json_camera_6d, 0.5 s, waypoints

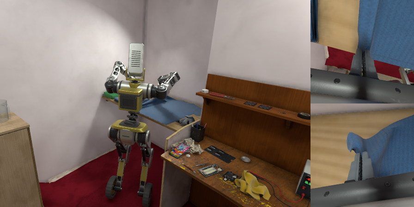R 101 -155 2164, 18 51 84, 89 29 -36, 4. L -182 22 1830, -15 91 39, 71 37 -60, 4. Base. Camera 1492, 6 -95 -32
{"right": {"position": [0.101, -0.155, 2.164], "rotation": [0.426, -0.810, 0.402, 0.887, 0.286, -0.364], "gripper": 0.004}, "left": {"position": [-0.182, 0.022, 1.830], "rotation": [0.693, -0.190, 0.696, 0.707, 0.373, -0.601], "gripper": 0.004}, "base": [0.000, 0.000, 0.000]}

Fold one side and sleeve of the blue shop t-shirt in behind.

{"right": {"position": [0.164, -0.160, 2.101], "rotation": [0.545, -0.777, 0.316, 0.802, 0.372, -0.468], "gripper": 0.002}, "left": {"position": [-0.159, 0.019, 1.807], "rotation": [0.694, -0.189, 0.695, 0.694, 0.433, -0.575], "gripper": 0.003}, "base": [0.000, 0.000, 0.000]}
